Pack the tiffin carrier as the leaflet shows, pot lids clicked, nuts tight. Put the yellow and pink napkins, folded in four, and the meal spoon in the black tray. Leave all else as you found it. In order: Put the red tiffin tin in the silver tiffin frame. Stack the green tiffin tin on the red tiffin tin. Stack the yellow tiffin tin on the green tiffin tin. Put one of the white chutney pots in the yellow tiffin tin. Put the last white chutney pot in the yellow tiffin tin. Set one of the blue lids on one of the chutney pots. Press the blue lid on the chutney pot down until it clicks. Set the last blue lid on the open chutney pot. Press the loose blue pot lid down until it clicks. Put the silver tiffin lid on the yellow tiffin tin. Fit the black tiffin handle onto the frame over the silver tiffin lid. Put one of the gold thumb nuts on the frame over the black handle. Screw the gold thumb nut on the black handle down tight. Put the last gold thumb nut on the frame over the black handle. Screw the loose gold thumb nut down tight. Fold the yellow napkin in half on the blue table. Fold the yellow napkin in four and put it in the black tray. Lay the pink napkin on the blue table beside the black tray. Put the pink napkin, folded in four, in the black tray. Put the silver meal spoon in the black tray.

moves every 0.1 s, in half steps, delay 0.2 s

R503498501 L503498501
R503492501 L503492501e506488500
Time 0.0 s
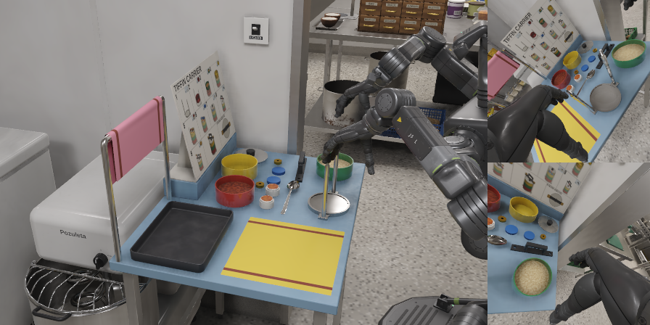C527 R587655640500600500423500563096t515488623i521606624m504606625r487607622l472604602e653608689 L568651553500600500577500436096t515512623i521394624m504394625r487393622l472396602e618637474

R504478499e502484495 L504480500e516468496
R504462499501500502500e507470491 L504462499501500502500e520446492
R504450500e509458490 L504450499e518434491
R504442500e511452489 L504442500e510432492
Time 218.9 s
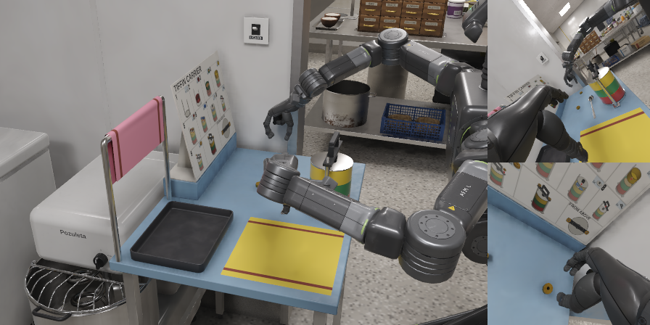C527 R528680653501600500410500544041t515519624i524575625m506575625r490540567l479539560e619609673 L525651521506587550490550414096t515512623i521394624m504394625r487393622l472396602e579628432

R503536501
R502518499
hold
hold
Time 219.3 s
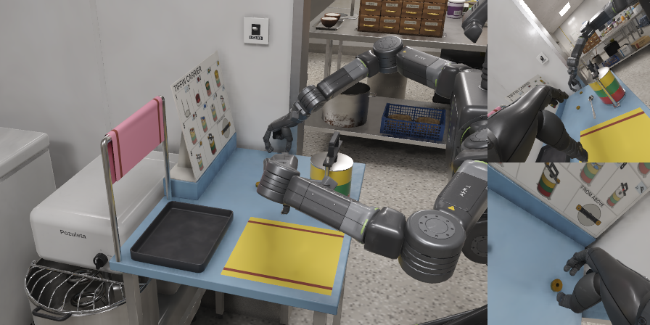C527 R528691653501600500410500545041t515519624i524575625m506575625r490540567l479539560e617613673 L525651521506587550490550414096t515512623i521394624m504394625r487393622l472396602e579628432

R503496501
hold
R503500501
R503506501501500502500
R502512499
R502516499501500504500
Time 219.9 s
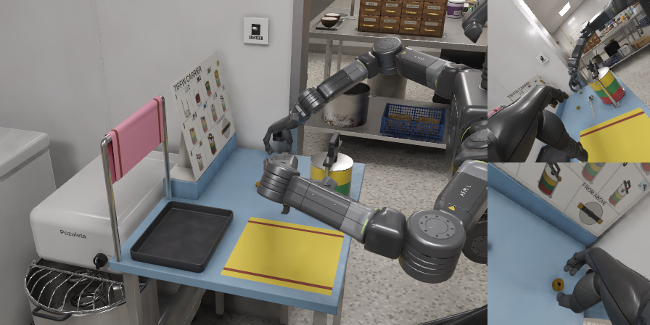C527 R528691653500600500410500545041t515519624i524575625m506575625r490540567l479539560e617613673 L525651521506587550490550414096t515512623i521394624m504394625r487393622l472396602e579628432

R502520499501500504500
R504520500501500504500
R503518501e497508499
R503514501501500502500e495504498
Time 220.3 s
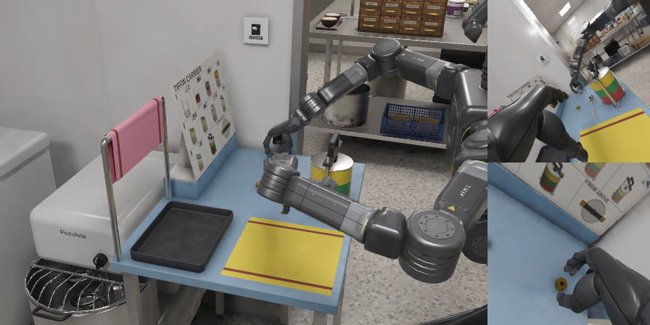C527 R528695653498600501411498545041t515519624i524575625m506575625r490540567l479539560e617616673 L525651521506586550490550414096t515512623i521394624m504394625r487393622l472396602e579628432

R502508499e497504499
R502506499e497500497
R503504501e497502497
R503502501
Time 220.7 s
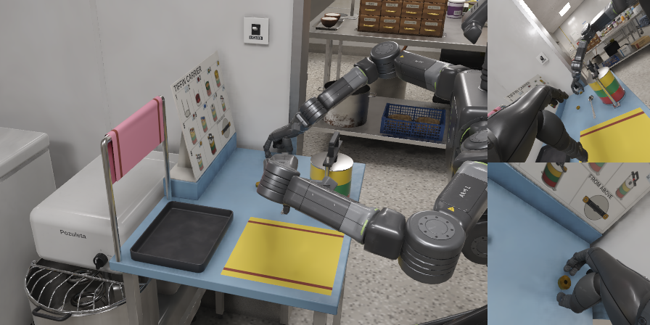C527 R528698653497600502410497544041t515519624i524575625m506575625r490540567l479539560e616616672 L525651521506587550490550414096t515512623i521394624m504394625r487393622l472396602e579628432

R503502501
hold
hold
Rt500505500i500495500m500495500
hold
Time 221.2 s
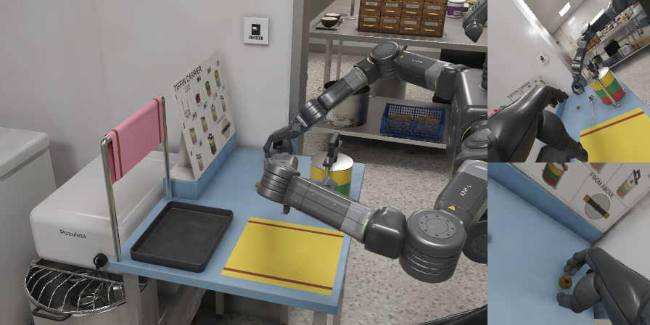C527 R528699653497600502411497545041t515519624i524575625m506575625r490540567l479539560e616617672 L525651521506586550490550414096t515512623i521394624m504394625r487393622l472396602e579628432

Ri500495500m500495500
Rt500505500i500495500m500495500
Rt500505500i500495500m500495500
Rt500505500i500495500m500495500
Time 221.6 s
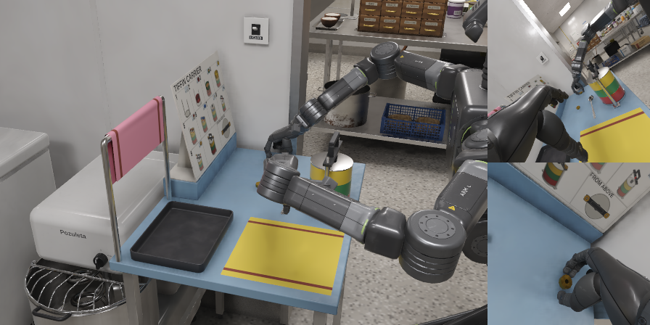C527 R528699653497600502411497545032t515522624i524569625m506569625r490540567l479539560e616617672 L525651521506586550490550414096t515512623i521394624m504394625r487393622l472396602e579628432

Rt500505500i500494500m500495500
Rt500505500i500494500m500495500
Rt500506500i499494500m500495500
Rt500503499i499498499m500499499
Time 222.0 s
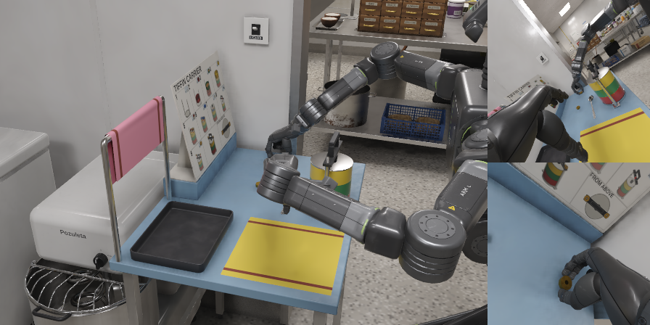C527 R528699653497600502411497545023t515525625i524563626m506563626r490540567l479539560e616617672 L525651521506586550490550414096t515512623i521394624m504394625r487393622l472396602e579628432

Rt500507498i499497498m500498498r500500498l500500499
Rt501512497i499495498m500496498r500500497l501500497
Rm500496499r500500497
Rt501511498r500500497l501501497
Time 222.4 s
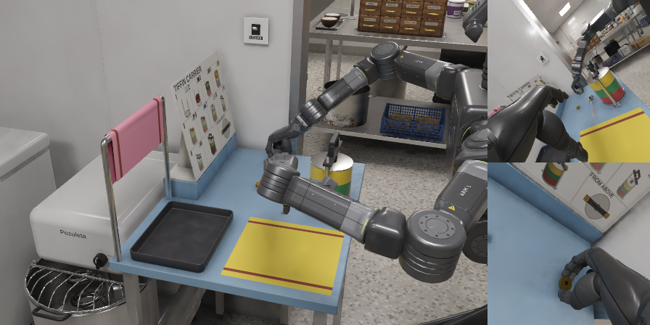C527 R528699653497600502411497545021t515526625i524562625m506562625r490540565l479539558e616617672 L525651521506586550490550414096t515512623i521394624m504394625r487393622l472396602e579628432

Rr500500497l501501497
Rr500500497
Rr500500497l500500498
hold
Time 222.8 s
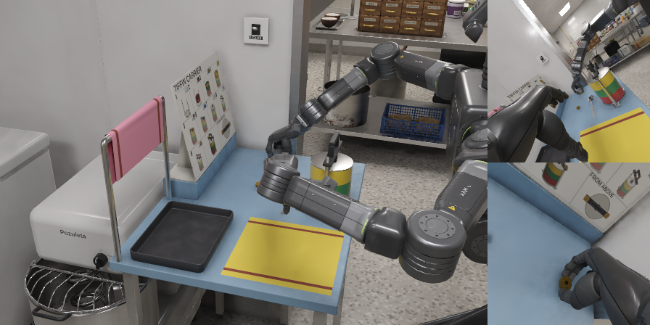C527 R528699653497600502411497545021t515526625i524562626m506562625r490540561l479540554e616617672 L525651521506586550490550414096t515512623i521394624m504394625r487393622l472396602e579628432

R503496501r500501497l500500498
R503492501
R500486500t500508498i499495499r500501498l500501498
R502482499t500507499i499496499m500497499r499501499l500501499
R503478501l500501500
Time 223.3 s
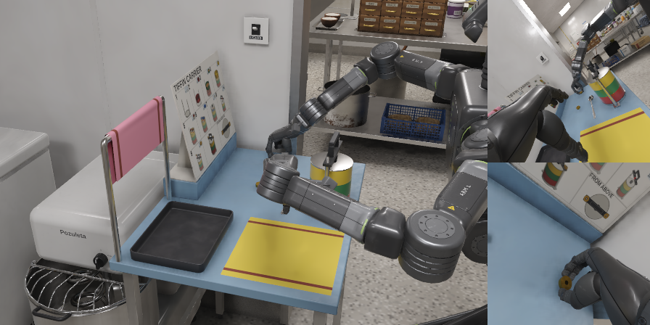C527 R528698653497600502411497545020t515527625i524562626m506562626r490541558l479540552e617616672 L525651521506587550490550414096t515512623i521394624m504394625r487393622l472396602e579628432

R503476501
R503474501r500500501l500500501
R502474499
R502478499
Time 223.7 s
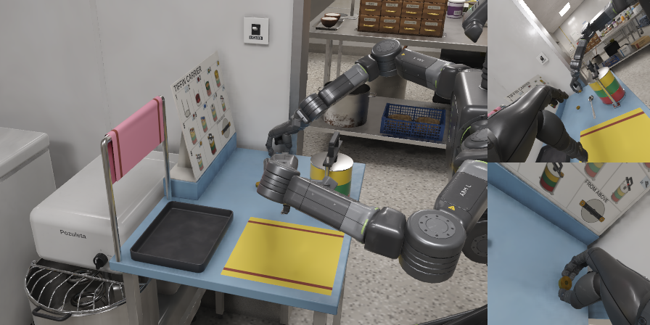C527 R528693653497600502411496545021t515526625i524562626m506562626r490542558l478541552e618614673 L525650521506586550490550414096t515512623i521394624m504394625r487393622l472396602e579628432

R502484499
hold
hold
hold
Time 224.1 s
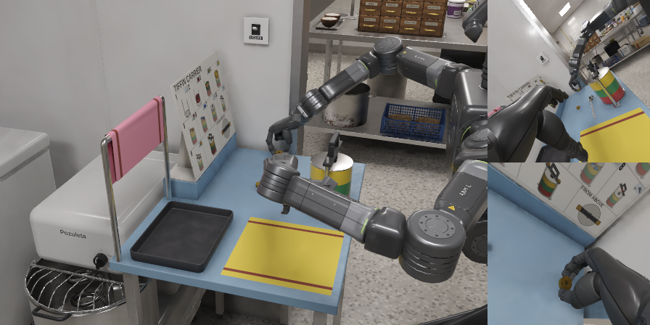C527 R528690653497600502411497544021t515526625i524562626m506562626r490542558l478541553e618613673 L525651521506586550490550414096t515512623i521394624m504394625r487393622l472396602e579628432

R501476502500498500500
R503452501500496500500
R502428499500494500500
R502416499499492498500
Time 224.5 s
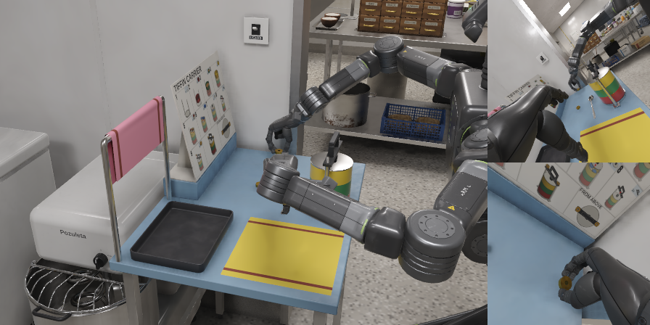C527 R528686653497600502410496543021t515526625i524562626m506562626r490542558l478541553e619611674 L525651521506587550490550414096t515512623i521394624m504394625r487393622l472396602e579628432

R502406499499492498500
R503404501499492498500e517454500
R501404502499492498500
R503408501499492498500
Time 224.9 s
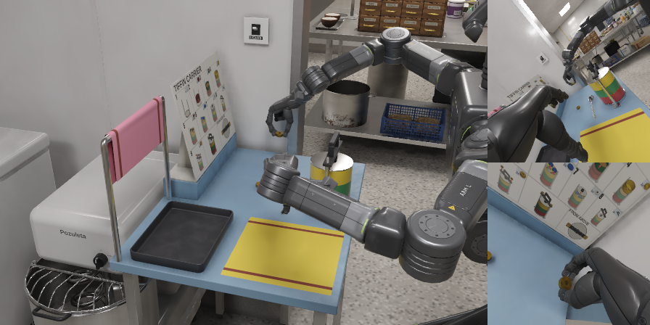C527 R528667653498600501408498538021t515526625i524562626m506562626r490542558l478541553e623602675 L525651521506586550490550414096t515512623i521394624m504394625r487393622l472396602e579628432

R504408499497492499500
R508414493499492498500
R514422486499490498500
R519432477499490498500t501509498
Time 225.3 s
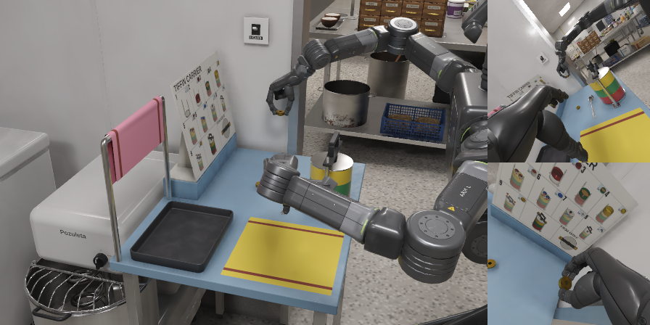C527 R529649653499600500406499533021t515526625i524562626m506562626r490542558l478541553e626596674 L525650521506586550490550414096t515512623i521394624m504394625r487393622l472396602e579629432

R526446468499488498500t501508498i500496499
R531456459500484500500
R541468451500480500500t501507498
R546478443499478498500e524488506
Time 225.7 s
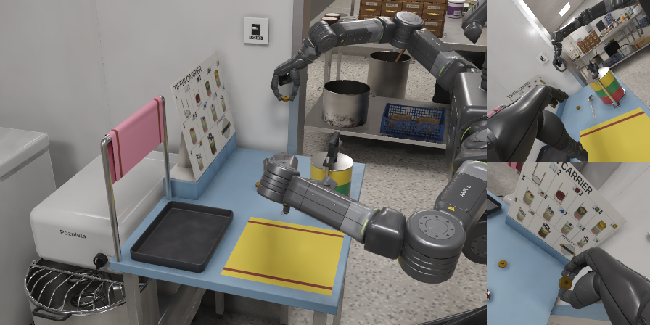C527 R533637646500600500403500524021t515526625i524562626m506562626r490542558l478541553e629592674 L525651521506586550490550414096t515512623i521394624m504394625r487393622l472396602e579629432

R551488434497478499500e521490504
R554494431498480501500t501508498e519494505
R557498428500480500500e517494504
R558498425499478498500
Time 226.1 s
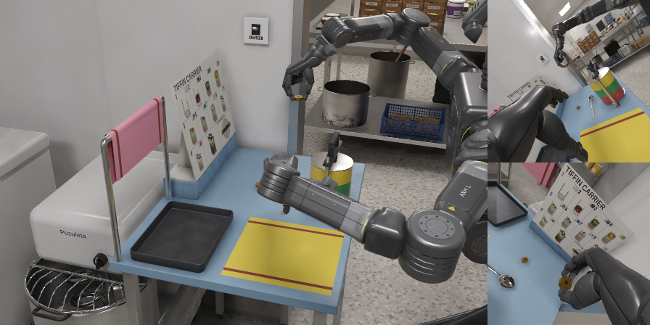C527 R543634633500600500400500509021t515526624i524562626m506562626r490542558l478541553e634590676 L525651521506586550490550414096t515512623i521394624m504394625r487393622l472396602e579628432

R558500425499478498500t501509498m499496498r500501499
R557498428497478499500t501510498i499495498l500501499
R557498428497478499500t501507499i499496499m500497499
R558498429498480501500t501508499l501500500
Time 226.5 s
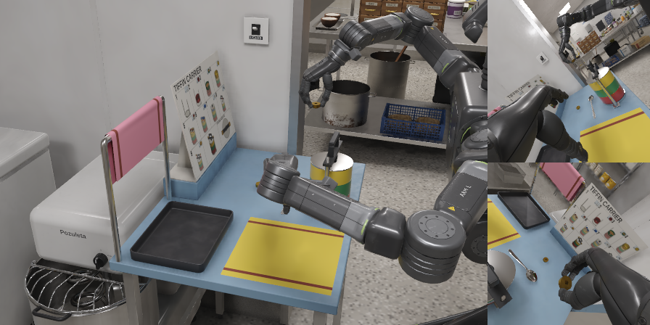C527 R555635617500600500400500493020t515527624i524562626m506562625r490542558l478541552e636589676 L525651521506586550490550414096t515512623i521394624m504394625r487393622l472396602e579628432

R553502433500480500500t501507498m500498499e497484493
R546508443499482498500
R530516462499488498500
R515524483t501507499m500497499r500500501l500500501
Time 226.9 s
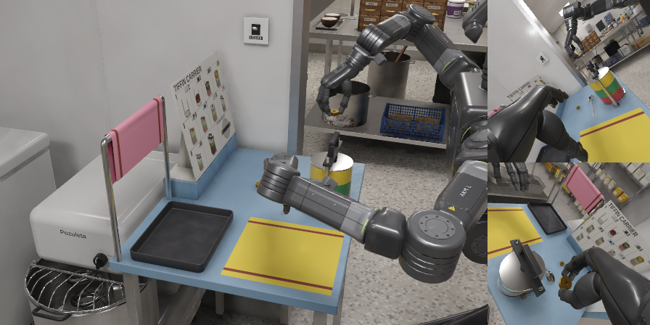C527 R566635603500600499402500479021t515527624i524562626m506562625r490543558l479541552e635586674 L525650521506586550490550414096t515512623i521394624m504394625r487393622l472396602e579628432

R504522499
R501516502
hold
R503502501
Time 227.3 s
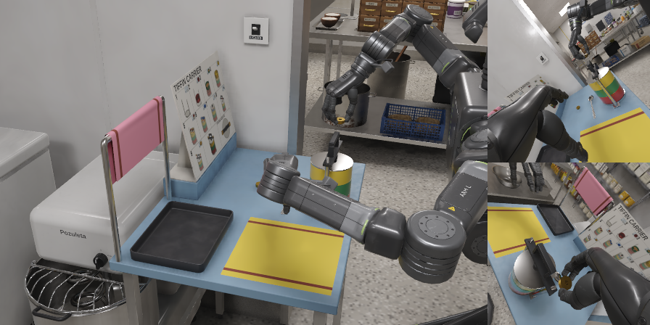C527 R568640601501600499403501476021t515526625i524562626m506562625r490543559l478541553e634588675 L525651521506586550490550414096t515512623i521394624m504394625r487393622l472396602e579628432

hold
hold
R501504502499500503500
R501510502497500503500
R503516503498500505500
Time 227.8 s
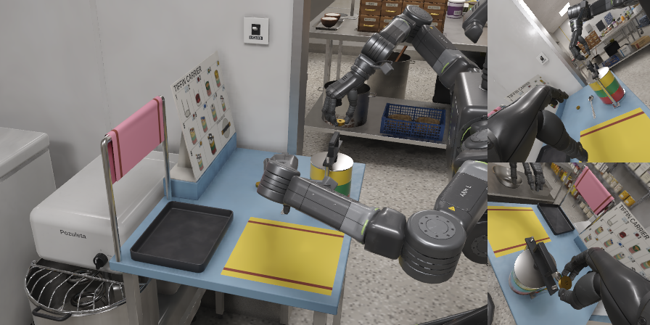C527 R568641601500600499403500476021t515527625i524562626m506562625r490543559l478541553e634588675 L525650520506586550490550414096t515512623i521394624m504394625r487393622l472396602e579628432

R503520503499500507500
R503520503499500507500
R503518501498500505500
R501514502
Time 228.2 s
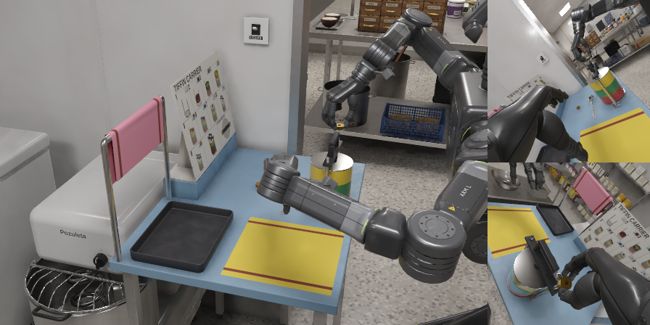C527 R568645601496600498403496476021t515526625i524562626m506562625r490543559l478541553e635591676 L525651521506586550490550414096t515512623i521394624m504394625r487393622l472396602e579628432

R503512501
R503510501
R503508501
R501504502
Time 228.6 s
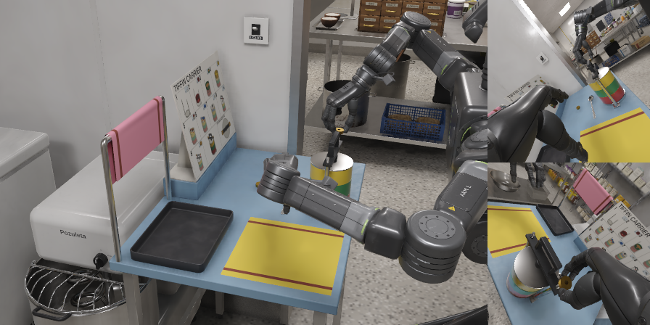C527 R568648601495600497403495477021t515526625i524562626m506562625r490543559l478541553e635593677 L525651521506586550490550414096t515512623i521394624m504394625r487393622l472396602e579628432

R501502502
hold
hold
hold
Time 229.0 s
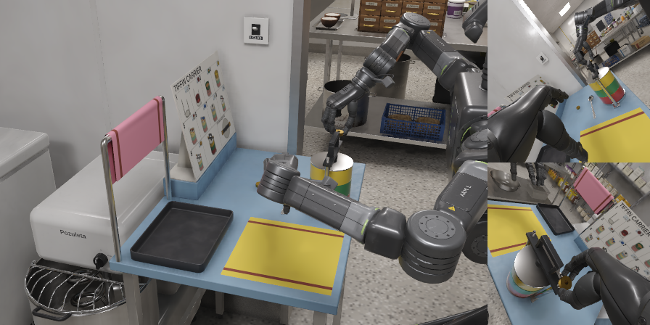C527 R568649601495600497403495477021t515526625i524562626m506562625r490543559l478541553e634594677 L525651521506586550490550414096t515512623i521394624m504394625r487393622l472396602e579628432

R502498499
R502500499
Rt500507498
R503500501
R503502501
hold
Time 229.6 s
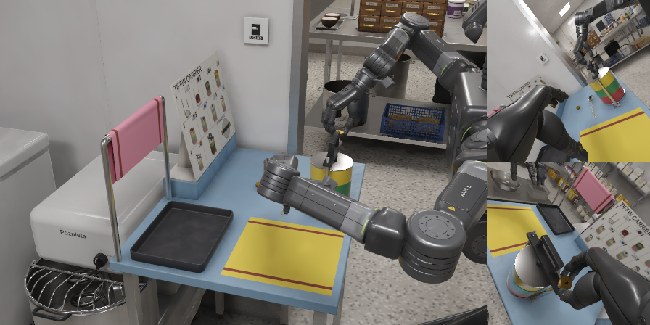C527 R568649601495600497403495477021t515527624i524562626m506562625r490543559l478541553e634594677 L525651521506586550490550414096t515512623i521394624m504394625r487393622l472396602e579628432

R501502502
R500502500
R502502499
R503502501e502494499
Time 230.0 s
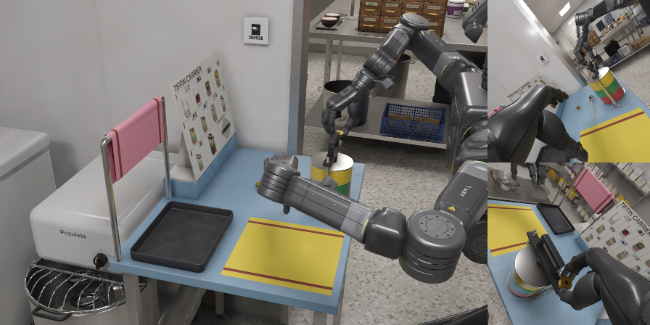C527 R568650601495600497403495477021t515527624i524562626m506562625r490543559l478541553e634594677 L525651521506586550490550414096t515512623i521394624m504394625r487393622l472396602e579628432

hold
hold
hold
R503500501
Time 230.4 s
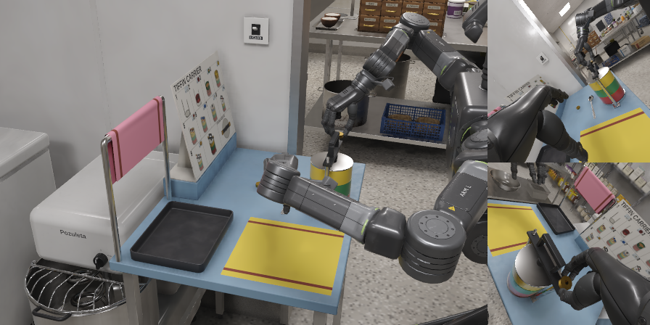C527 R568651601495600497403495477021t515527624i524562626m506562625r490543559l478541553e634594677 L525651521506586550490550414096t515512623i521394624m504394625r487393622l472396602e579628432

hold
R501502502
R501502502
R503502501
R502502499
hold
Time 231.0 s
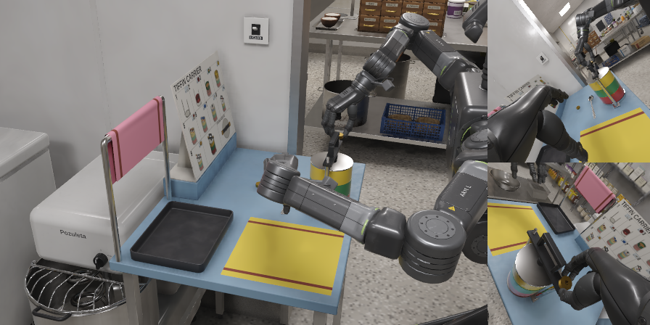C527 R568651601495600497403495477021t515527624i524562626m506562625r490543559l478541553e634594677 L525651521506586550490550414096t515512623i521394624m504394625r487393622l472396602e579628432

R501500502
R501500502
R503500501
hold
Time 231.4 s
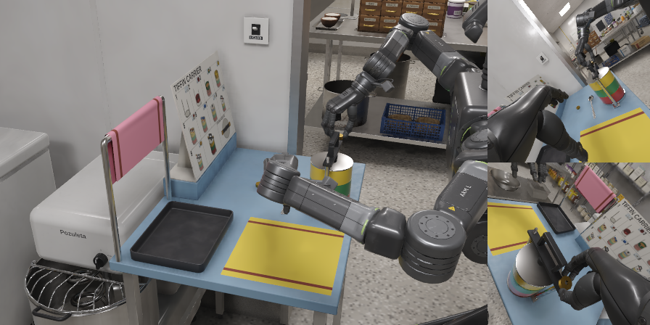C527 R568652601495600497403495477021t515527624i524562626m506562625r490543559l478541553e634594677 L525651521506586550490550414096t515512623i521394624m504394625r487393622l472396602e579628432

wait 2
R501500502
hold
R503502501
hold
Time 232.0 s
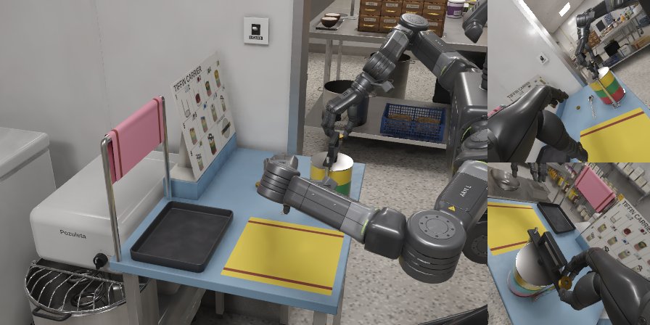C527 R568652601495600497403495477021t515527624i524562626m506562625r490543559l478541553e634595677 L525651521506586550490550414096t515512623i521394624m504394625r487393622l472396602e579628432

R503502501
R503502501
hold
R501504502i499495498
Ri499494498r500500499
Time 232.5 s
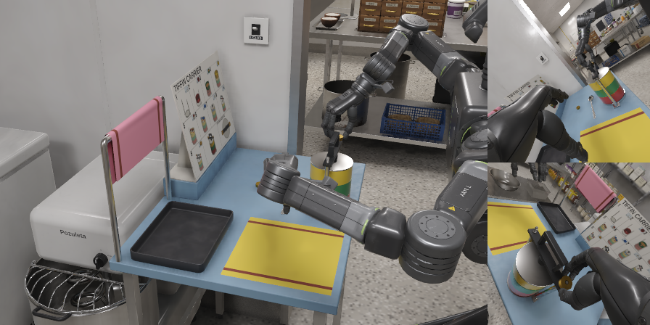C527 R568653601495600497403494477020t515527624i524562626m506562625r490543559l478541553e634595677 L525650520506586550490550414096t515512623i521394624m504394625r487393622l472396602e579628432

R503504501t501508499l500500499
Rt501509499m500497499r500500498
Rl500501498
Rt501509498r500501498
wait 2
R501502502t501513497i498492498m500494498
Rt502517496i498490497m500493497
R503500501t502517495
Rt502518495i499489496m500493497
